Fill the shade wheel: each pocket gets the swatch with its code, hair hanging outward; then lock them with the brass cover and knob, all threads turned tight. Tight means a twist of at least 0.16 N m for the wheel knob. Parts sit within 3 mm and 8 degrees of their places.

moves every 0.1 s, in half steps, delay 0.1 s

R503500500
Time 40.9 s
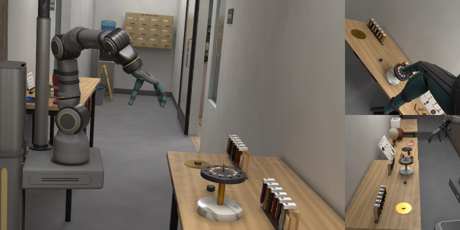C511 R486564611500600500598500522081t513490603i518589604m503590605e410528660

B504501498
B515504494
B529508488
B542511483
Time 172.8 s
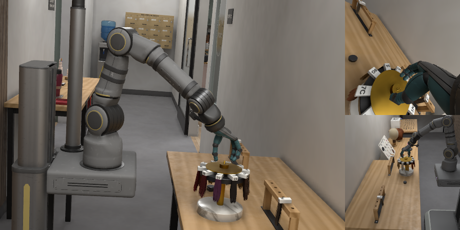C511 R552602610500600502594500534047t513510604i518569605m503569605e465518619

R474508622500498500500
R472536634500496500500
R479562632498494499500
R487582625498494499500
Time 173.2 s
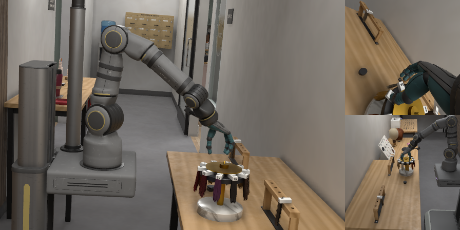C511 R548604630500600501594500535047t513510604i517569605m503569605e459517624

R495598611500494500500
R501612596500496500500e601526465
R504618578499496502500e623544429
R507612558e628564406
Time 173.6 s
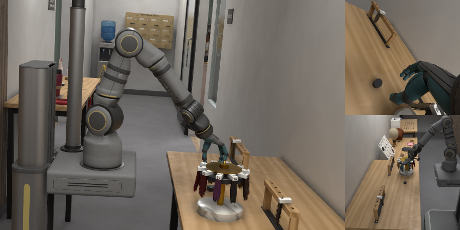C511 R548619647500600500593500538047t513510604i517569605m503569605e469518623

R510590540e611572411
R511568526502500497500
R506548512
hold
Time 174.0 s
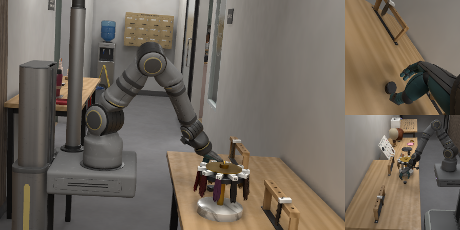C511 R549637656500600500592500539047t513510604i517569605m503569605e488529609

R502512501
hold
hold
hold
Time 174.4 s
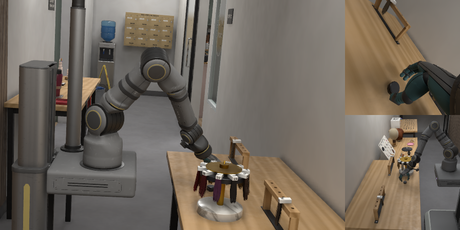C511 R549640656500600500592500539047t513510604i517569605m503569605e491533606

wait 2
R500512497t500505500i500495500m500495500
R500522497
R500528497t500505500i500495500m500495500
R500526497t500504500i500495500m500495500
R500518497t500504500i500496500m500495500
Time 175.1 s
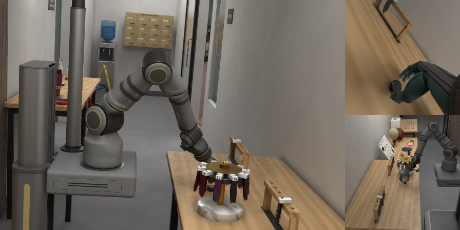C511 R549643656500600500592500539038t513514604i517565605m503564605e494535605

R501510498i500495500m500495500
Rt500504500i500496500m500495500
Ri500496500m500495500
R500500500t500499500i500496500m500495500
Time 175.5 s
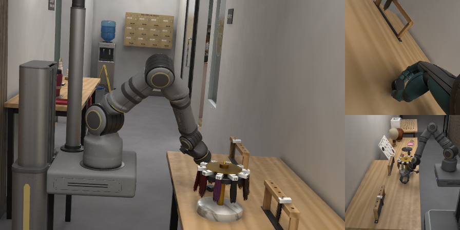C511 R549645656500600500592500539028t513518604i517559605m503558605e495538603

Rt500502500i500499500m500499500
Rt500510498i500496499m500499499
Rt501517496i500493498m500497498
Rt501517496i500491498m500495498
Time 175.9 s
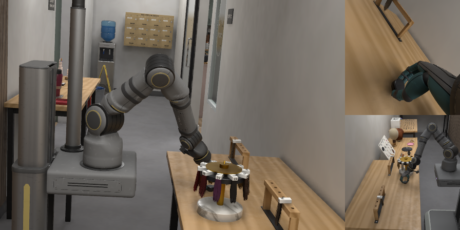C511 R549645656500600500592500539026t513518604i517557605m503557605e495538603

Rt501516496i500490497m500493498
R500494500
R500490500i499490497
R500484500t501513497i499492498m501495498
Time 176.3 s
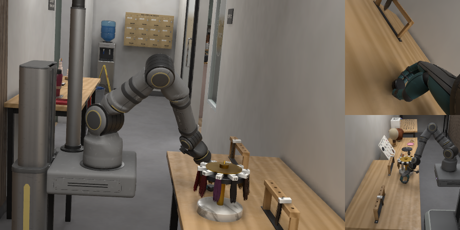C511 R549645656500600500592500539024t513520604i518557605m503556605e495538603

R500476500t501511498i499494499m501496499
R499456504499498502500
R498434509499492502500
R498408506499472502500i500493498
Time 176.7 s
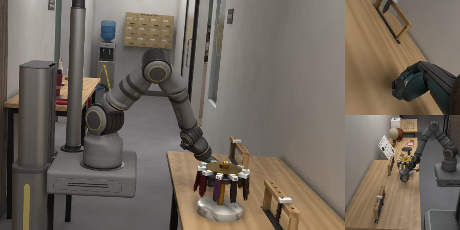C511 R549640656500600500592500539025t513519604i518557605m504557605e492534606

R498386496500450500500
R498378476501430498500
R496382455503416500500t501513497i499492498m500495498
R494400431502408501500t501515497i499491498m500494498
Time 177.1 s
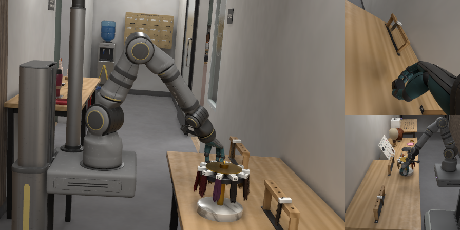C511 R548621655501600500577500564025t513519604i518557605m504557605e477522618

R495416414499404502500t501516496
R496430402499404502500i500490497
R498440396499404502500
R499448392499404502500
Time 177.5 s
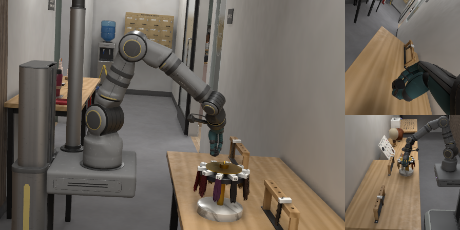C511 R547607642501600500531500595024t513520604i518557605m503556605e473521616

R500456390499404502500
R504462391499402502500
R507470390499402502500
R512478397499400502500e571558468
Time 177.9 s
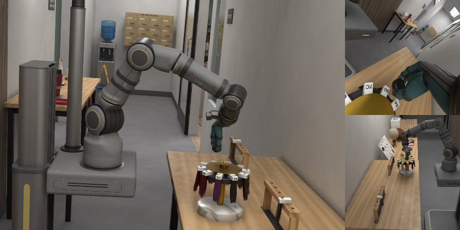C511 R547599624501600500475500597024t513520604i518556605m503556605e481526608

R513486405499402502500
R519496424499408502500
R520506443499418502500
R521516466499440502500
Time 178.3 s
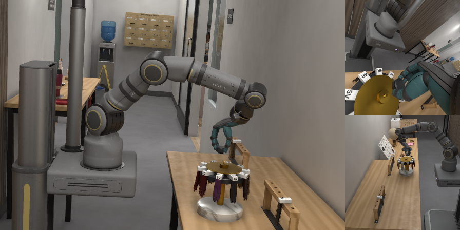C511 R549596610501600501428500569024t513520604i518556605m503556605e492535603

R519522484499462502500
R514518495t501514496i499492498
R507510498500492500500t501511498i499494499m500496499
hold
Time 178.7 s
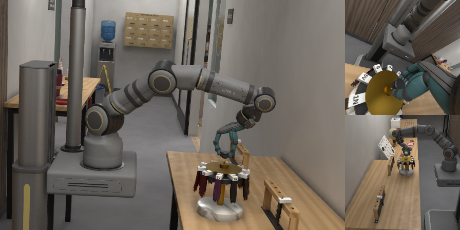C511 R552599607500600500414500551024t513520604i518556605m503556605e499542603

hold
R500500500498500499500i499493498
hold
hold
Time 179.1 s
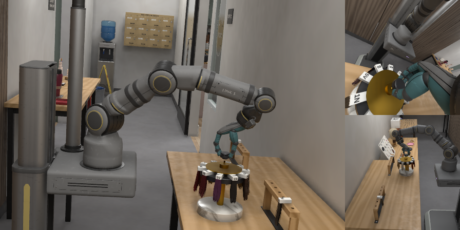C511 R552599606500600500414500550025t513520605i518557605m503557605e499542603

hold
R500502500
R502506501502500501500
R502508501
R503510500
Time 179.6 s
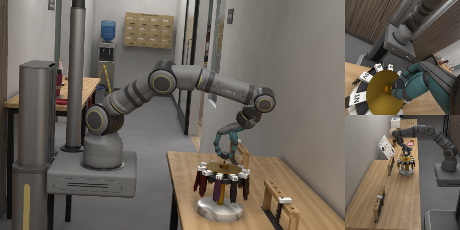C511 R552599607500600500414500551025t513519605i517557605m503556605e499542603

R501510498
R500510500
R500510500
R500512500t501512497
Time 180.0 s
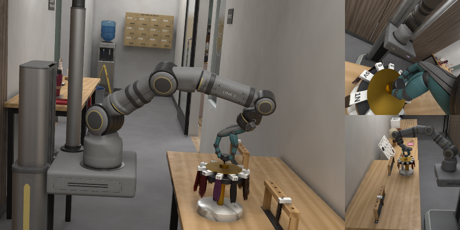C511 R552601607500600501414500550025t513519605i517557605m503556605e500543603

hold
R500504500t500511497
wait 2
Rt500513497i500492498m501495498
Rt500514497i500491498
Rt500513497i500492498
Rt500511498i499493499m500496499
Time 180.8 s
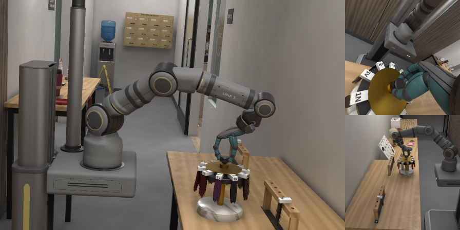C511 R552603607500600501414500551024t514520604i518557605m503556605e500543603

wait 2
R501502498500522500500t500514496i500492497m501495498
R500502500500548500500t500515496i500490497
R502502501500584500500t500516496m501494498
R502502501500610500500
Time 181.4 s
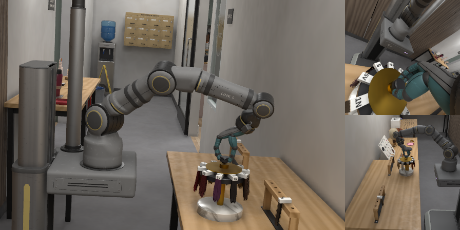C511 R552603607500600500423500564024t513520604i518556605m504556605e499542602

R502500501500628500500t501514497i499492498
R502500501500636500500t501516496i499491497
R503500500500638500500
R503500500500638500500t501514497i499492498m500495499
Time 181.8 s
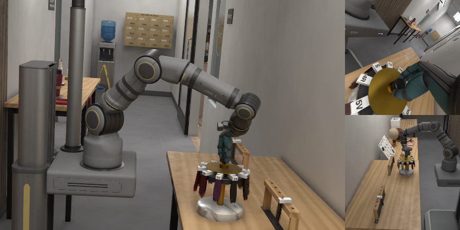C511 R552603607500600500485500599024t513520604i518556605m504556605e489534600

R503500500500636500500t501512497i499494499m500496499
R503500500500636500500t501514496i499493498
R503502500500636500500t502516496i499491498m500495498
R501502498498634499500t502517496
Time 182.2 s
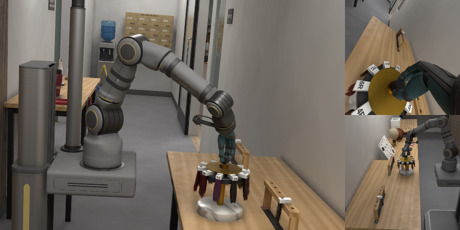C511 R552603607500600500561500579024t513519604i517556605m504556605e475523607

R502502497498624499500
R501502496498612499500
R501502496500600500500
R501502498501586498500
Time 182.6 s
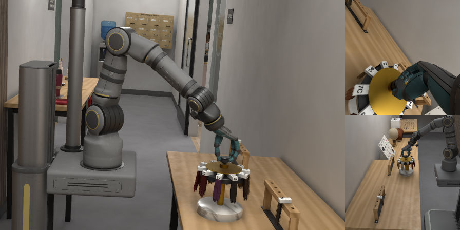C511 R552603607499600500598501519024t513521604i517557605m504557605e464518619

R501502498501572498500
R501502498500564500500
R503502500500562500500
R503502500499568502500t501514496i500489497m500493498
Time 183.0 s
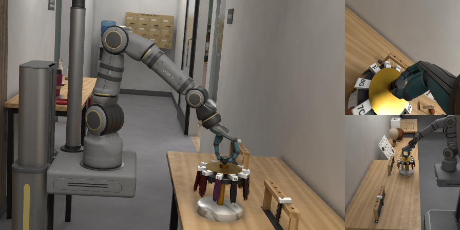C511 R552603607500600501597500476024t513521604i517558605m504557605e460517623

R501502498499576502500
R502500497497582500500
R502500497497596500500
R502500497497614500500
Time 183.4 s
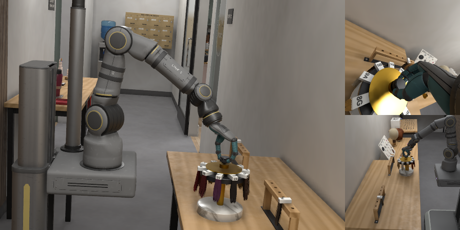C511 R552603607500600501578501437024t513521604i518557605m503557605e461517624

R502500497497628500500
R501500496497636500500
R500502497497638500500
R500502497499638502500e609554481
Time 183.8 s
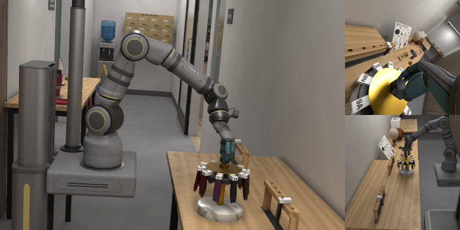C511 R552603607501600501516501401024t513520604i518557605m503557605e474520621

R498502499499638502500
R498502499500636503500
R500502500500624503500
R500500500500602503500
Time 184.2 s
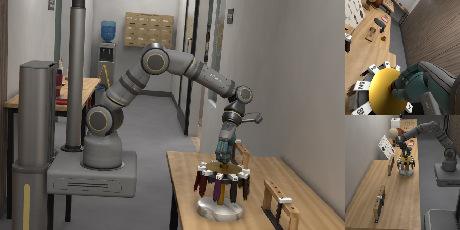C511 R552603606501600500440501420024t513520604i518556605m503556605e490529618

R500500500500568503500
R500500500500536503500
R500500500500514500500
Rt502514496i499491497m501495498
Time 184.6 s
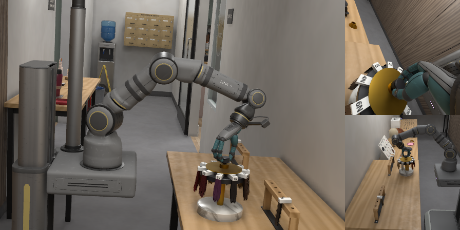C511 R552603606500600500414500449024t513520604i518556605m503556605e498536617

Rt502511498i499494499m501496499
hold
Rt501508498i499495499m500497499
Rt500502499i500498499m500499499
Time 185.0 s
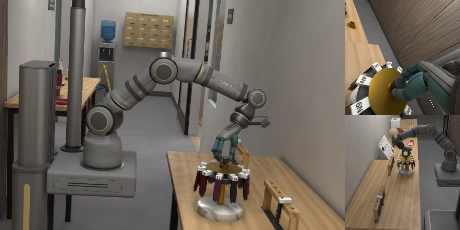C511 R552603606500600500414500449025t514520604i518557605m504557605e498536617

Rt500499500i500500499m500501500
Rt500499500i500501500m500501500
Rt500498500i500502500m500502500
Rt500498500i500502500m500503500
Rt500495500i500506500m500507500
Rt500496500
hold
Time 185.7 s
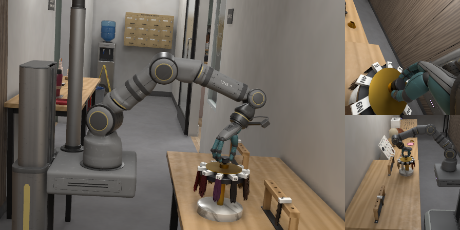C511 R552603606500600500414500449035t513515604i518562605m504562605e498536617

hold
R500500500500496500500
R501500498500476500500
R501498498500450500500e479480502
R501496498500414500500
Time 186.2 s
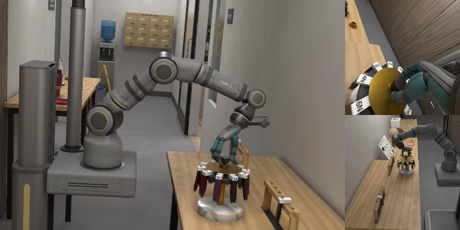C511 R552603606500600500416500446039t513513604i518565605m504565605e498536617

R501496498500388500500
R502496501500370500500t499500500
R502496501499366502500
R502498501499364502500
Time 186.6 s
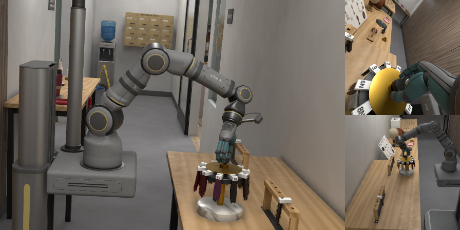C511 R553603606501600501459501409039t513513604i518565605m504565605e488528618

R500498500499364502500
R499498502500362500500
R498498503500366500500
R499500502501382498500
